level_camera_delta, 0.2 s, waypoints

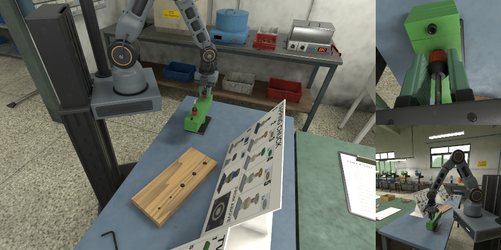R 86 509 873, -1 100 0, 94 1 -34, 23. Base. Camera 645, 1 63 78, 100 -1 0

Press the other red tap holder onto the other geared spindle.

R500499500500500500510 B500500500
